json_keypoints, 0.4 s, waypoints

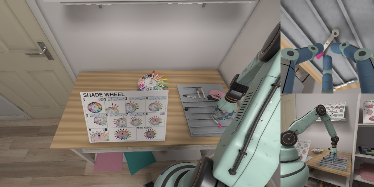R 244 -369 55, -12 7 -99, 18 -98 -9, 16, tips 0 -16 146, 14 8 147, -14 8 147. Base. Camera 41 185 741, 59 -20 -78, -33 -95 0
{"arm": {"points": [258.3, -377.5, 173.9, 240.4, -351.8, 56.7, 246.8, -386.8, 53.5], "thumb": [0.0, -15.8, 146.5], "index": [14.1, 7.6, 146.8], "middle": [-13.6, 8.3, 146.5]}, "base": [0.0, 0.0, 0.000]}

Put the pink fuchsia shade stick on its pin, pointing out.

{"arm": {"points": [257.9, -369.9, 151.3, 246.4, -351.6, 31.9, 252.9, -387.2, 31.3], "index": [14.5, 7.7, 146.8], "middle": [-14.0, 7.7, 146.9]}, "base": [-0.1, -0.1, 0.000]}
